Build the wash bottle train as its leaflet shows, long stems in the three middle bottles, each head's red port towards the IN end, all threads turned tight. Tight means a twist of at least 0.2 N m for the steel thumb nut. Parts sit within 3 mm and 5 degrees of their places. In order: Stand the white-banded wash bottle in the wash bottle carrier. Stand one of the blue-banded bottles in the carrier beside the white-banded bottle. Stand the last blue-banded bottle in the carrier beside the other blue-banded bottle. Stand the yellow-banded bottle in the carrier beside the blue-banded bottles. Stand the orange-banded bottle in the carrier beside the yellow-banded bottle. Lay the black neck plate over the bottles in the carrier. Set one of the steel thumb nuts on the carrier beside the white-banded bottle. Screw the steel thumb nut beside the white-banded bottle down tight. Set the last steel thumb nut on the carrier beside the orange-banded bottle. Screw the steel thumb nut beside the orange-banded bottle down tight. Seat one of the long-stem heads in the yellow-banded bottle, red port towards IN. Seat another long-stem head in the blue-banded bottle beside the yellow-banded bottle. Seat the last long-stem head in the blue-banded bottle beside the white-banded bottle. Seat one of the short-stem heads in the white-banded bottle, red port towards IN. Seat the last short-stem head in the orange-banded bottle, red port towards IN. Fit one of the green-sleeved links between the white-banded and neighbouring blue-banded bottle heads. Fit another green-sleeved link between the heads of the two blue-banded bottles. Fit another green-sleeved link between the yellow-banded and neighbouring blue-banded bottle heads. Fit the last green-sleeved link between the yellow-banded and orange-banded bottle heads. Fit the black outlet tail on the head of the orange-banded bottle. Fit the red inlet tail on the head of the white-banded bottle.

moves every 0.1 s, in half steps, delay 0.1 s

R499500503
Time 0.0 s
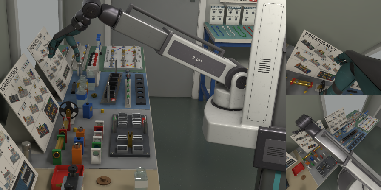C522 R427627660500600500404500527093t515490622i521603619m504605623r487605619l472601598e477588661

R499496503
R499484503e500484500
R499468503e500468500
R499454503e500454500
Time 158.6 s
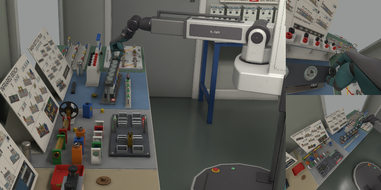C522 R469679832501600500412501548007t517528622i516568623m507533578r492529571l484530560e517629811

R499498503498380504500i500497499
R498500501498378504500t498500500i500498500m499503509r499502507l498502511
R498498501498376504500t499504499i501494499r499502506l498502510
R498498501498404504500t499509498i501490499m499501504r500501502l499502505
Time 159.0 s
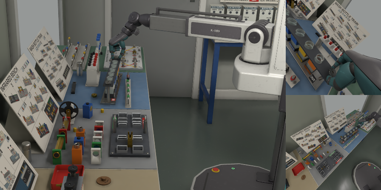C522 R469679832500600500406500465007t516528622i515567623m507534582r492530575l483531565e517629831

R499498503498494501500t500512496i502486497m500498496r500499496l501500497
R499500503497578499500m500498496
R501500502499616498500t499512496m500498496r500499496l502500496
R502500503499622498500t502512497m500499496r500499496l501500496
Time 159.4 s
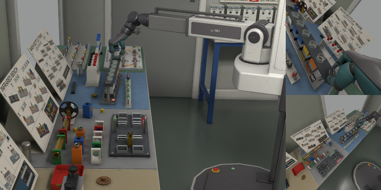C522 R469679832500600499404500473005t515530621i516565623m506534581r492530573l483531565e515629834

R501500502500620500500m501499496r500499496l501500496
R501500502503618501500t503510497m501499496r500499496l501500496
R501500502502620499500m500499496r500499496l501500496
R501500502502622499500m500499496r500499496l500500497
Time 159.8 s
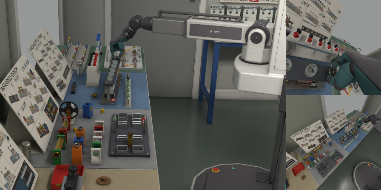C522 R469679832500600498417501556003t516531621i516566623m507533577r492529569l484531560e519629814

R501500502503624498500t501509497m500499496r500500496
R501500502502624496500
R501500502501626497500m500500497r500500497
R501500502501624497500t500507498i501491499m500500499r500500498
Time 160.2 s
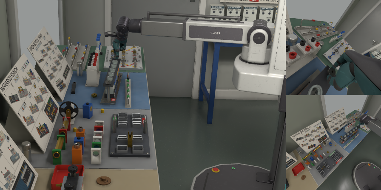C522 R470679832499600498491502600003t516530622i516566623m507532573r492529566l483531557e504629800

R500500500502624496500t500503500i500498500m500500501r500500499
R500498500500600496500t500501500i500501500r500500501
R499500503501514497500t501500500i500502500
R499500503499428498500t501500499i500502500
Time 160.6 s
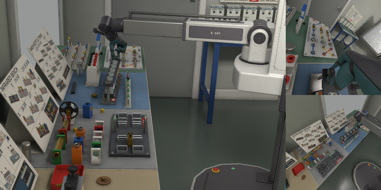C522 R470679832499600499561501579005t515529622i516566623m507532573r492528566l483531557e481629802

R503500501500386500500
R501500502500376500500
R499500503499374503500
R498500501499374503500
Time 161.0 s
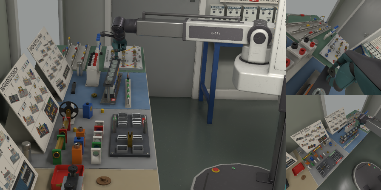C522 R470679832501600499487501599006t517528621i516568623m507532573r492528566l483531557e498629799

R498498501500374504500
R498498501500376504500
R499498503500378504500i500499499
R499498503499380506500i500499499
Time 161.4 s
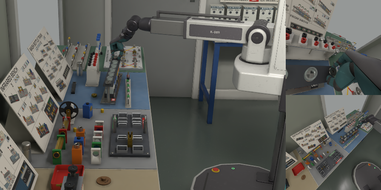C522 R470679832501600499415502552006t517529621i516569623m507532573r492528566l483531557e516629810

R498498504498380504500
R497498502498378504500t499499501i500503500m499505513r499503512l499501514
R497498502498376504500t498503501i499506501
R497498502498384504500m499504511
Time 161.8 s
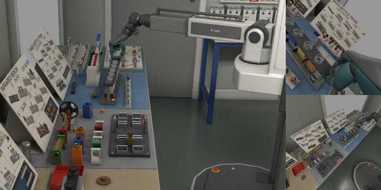C522 R469679832501600500405501469008t516528622i516570622m507533580r492529573l483531564e517629829

R497496502498424504500t499504500
Rt499504498i500495499m500500501r500500499l500501501
R498500501498494501500t499509497i501490499m500499497r500499496l501500498
Rt500513495i502486498m500498496l502499496
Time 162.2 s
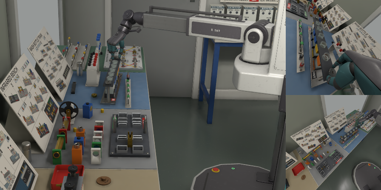C522 R470679832500600500428500431010t516529622i515572623m506536586r491532579l482532570e509629841

Rt500512496m500498496r500499496
R497498502500508500500t500512496m500498496r500499496l502499496
R497498502500550500500m501498496r500499496l501499496
R498500501500594500500m501499496r500499496l501499496
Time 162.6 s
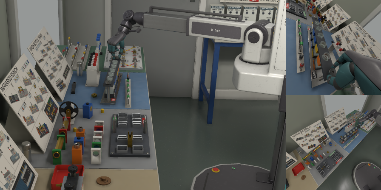C522 R470679832501600499424500435004t517531622i516567622m506534581r491530574l483531565e509629841

R498500501501618502500m500499496r500499496l501499496
R499498503503622501500m500499496r500499496l501500497
R499498503503620501500i500492499m500499496r500499496
R499500503502618499500i500491498m500499496r500499496l500501498
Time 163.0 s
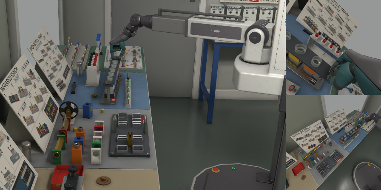C522 R470679832501600499401501513003t516532621i516568623m507532577r491529570l484530560e519629825

R499500503502618499500
R500500504502622499500t500510497m500500497r500500496l500501499
R502500503502624499500
R503498505502624499500
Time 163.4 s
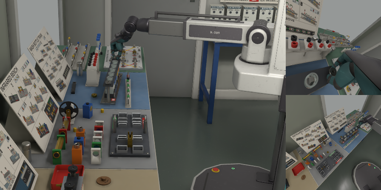C522 R469679832499600498445501584003t518532621i516568623m507532573r492528567l483531558e514629806

R503498505502624496500m500501497r500500497l500500499
R502500503501624497500t498508498i501492499m500500498
R501500502501624497500t499504499i500498500m500500499r500500499
R501500502501612497500t501501499i500502500m500500502r500500501l500500501
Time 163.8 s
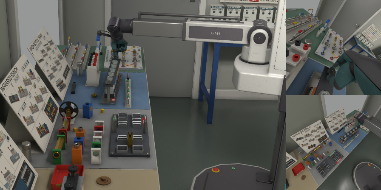C522 R470679832498600499531501595003t516531622i516567622m507532570r492528565l483531556e493629799

R499500503499534498500t503501499m500500502
R500500504499442498500
R502500503499390498500
R502500503500376500500
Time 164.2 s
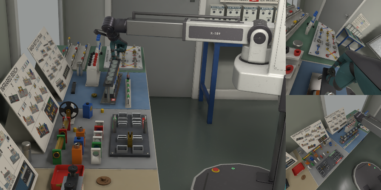C522 R470679832499600500535501594006t518529622i516568622m507532572r492528567l483531557e486629800

R499500503498376501500i500499500
R499500503499376503500t496502500i500504501m499504515r500503511l499502514
R498500501499376503500t497506498i500499500m499503513r500502509l500501512
R501500502498376504500t498510497i501494499m500502506r500501503l500501506
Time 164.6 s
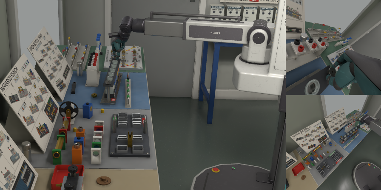C522 R470679832501600499449501586007t518530622i516571623m507533579r492530572l482531564e508629802

R499500503498378504500t497494501i499499500m500501503r499501503l500501504
R498498504499380506500t497492501i499500500m500501503
R498498504499380506500t497490501m500501503l500501502
R498498504498378504500t499499500m500501502l500501502
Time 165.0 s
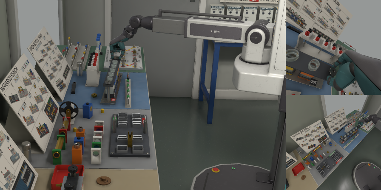C522 R470679832501600500401501517011t515527622i515570623m506535585r491531578l482532569e519629818

R497498502498376504500t500505500
R496498500496382505500i500501500
R497498502495454503500t500505500
R498500504497550499500t500501500i500501500
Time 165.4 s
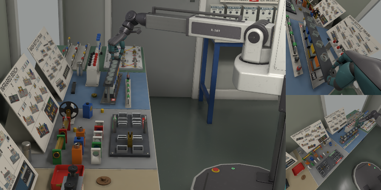C522 R469679832500600500420500440009t516529622i515570623m506536586r491531578l482533570e512629837

R499500503499606498500t500505498i501495499m500500499r500499498l501500500
R500500500500620500500t501509497i501490499m500498496r501499496l501499497
R498500501501622502500t501511496i501488498l502499496
R498498501501620502500m500498496r500499496
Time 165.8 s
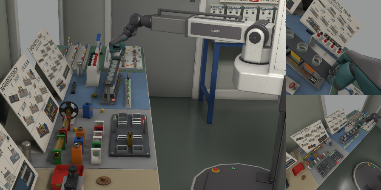C522 R470680832501600499400501508005t514532621i515568623m507535584r491531576l482532568e519629826

R498498501503620501500t502509497m500498496r500499496l502500496
R499500503503622501500i502489498m500498496r500499496l501499496
R499498503503622501500m500499496r500499496l501499496
R501498502502624499500t500509497m500499496r500499496l501499496
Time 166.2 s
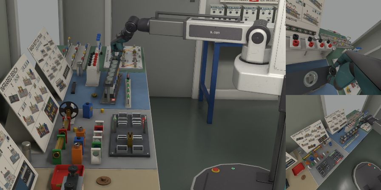C522 R470680832499600498442501581003t516532621i516568623m507533580r492530572l483531563e515629807

R501500502501624497500m500499496r500499496l501500496
R501500502501624497500t499509497i500491498l500500498
R501500502501624497500t500504499i500496499m500500499r500500499l500500501
R501500502501622497500t500501500i500501500m500501502r500501502
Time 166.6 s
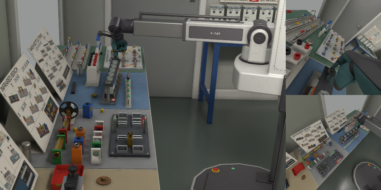C522 R470679832498600499527501596003t516531621i516566623m507532576r492529569l484530559e494629799

R503498501500586496500t500501500i500502500l500500502
R501498502500540496500t500501499
R501500502m500500501
Rt501502499
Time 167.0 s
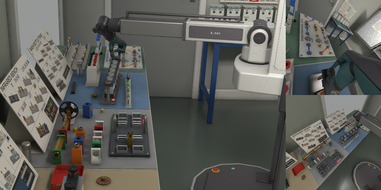C522 R470679832500600500571500571007t515528622i516568622m507533578r492530571l483530561e477629803

R501500502498496501500t502503499i500499500
R501500502498464501500i500498500
R499500503498418501500t502504499
R501500502501386502500t500502500i499503500m500503509r499502507l499502510
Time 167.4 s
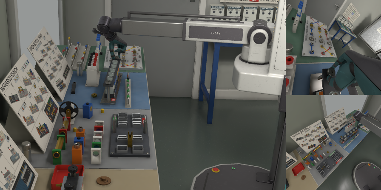C522 R470679832500600499557501582006t516529621i516568623m507533578r492530571l483530561e480629802

R501500502501376502500t499505499i500498500m500503507r499501505l499502508
R501500502499376503500t499508498i500494499m500501500r500500499l500501502
R499500503499376503500i500494499m500498496r500499496l501499496
R501500502500376504500t499506499i500495499m500498496l501499496
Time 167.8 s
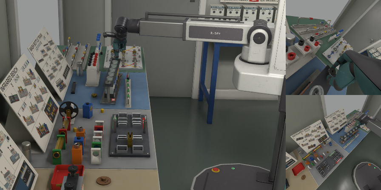C522 R470680832501600498474502596005t517531621i516568623m507535583r491530575l483532566e502629800

R501498502500376504500t499503500i500498500m500499496r500499496l501500496
R499498503500378504500t499501500i501499500m500499496r500499496l501500498
R497500502499380503500t499499500i501499500m500500497r500500497l500501500
R497500502498380504500i500499500m500501501r500500499l500500503
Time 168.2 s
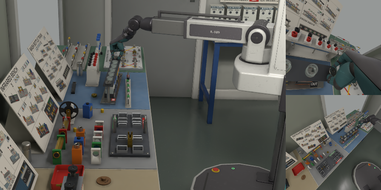C522 R470680832501600500409501541004t517532621i515569623m507533578r492529570l483531561e518629812

R498500501498378504500t498499500i500499500m500501503r500501502l500501504
R499498503498376504500t498504499i500495499
R497498502498378504500t499509497i501491498m500500499r500500498l501500500
R497498502497438502500t500511497i501490498m500499496r500499496l501500497
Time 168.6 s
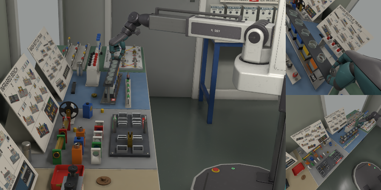C522 R470679832500600501410501456005t516531621i515568623m507534580r492530573l483531564e516629832

R498500504497532499500
R499500503499598498500i501493499m500499496r500499496l501500496
R500500500500620500500m500499496r500499496l500500497
R500500500501622502500i501492499m500499496r500499496l500500497
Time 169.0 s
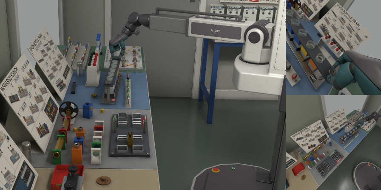C522 R470679832501600499402501482003t516532621i516567623m507533575r492529569l483531560e516629832

R499500503501620502500t501510497i501490498m500499496r500500496
R499500503502618499500
R499500503502620499500
R501500502502622499500i501489498m500500499r500500497
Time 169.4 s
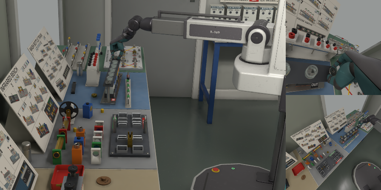C522 R470679832500600498422501563002t516532621i516568623m507532571r492529565l483531557e518629812

R501500502502624499500
R501500502502624496500
R501500502502624496500
R501500502501624497500t500505498i501495499r500500499
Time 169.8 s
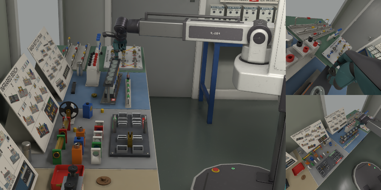C522 R470679832499600499500501600003t517532622i516567623m507532570r492529564l483531557e501629799

R501500502499624498500t500501500i500501500r500500501
R503500501501570497500t500501500r500500501
R502500503501474497500t500501500i499501500r499500500
R502502503499404498500t501501499i500501500r500500499
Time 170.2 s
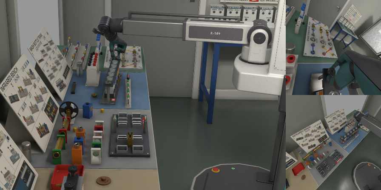C522 R469679832499600500558501581005t516530622i516568623m507532570r492529565l483531557e481629802

R502502503500380500500
R501502502499376503500i501500500
R501500502499374503500t498501500i500499500
R501500502499374503500t497501500
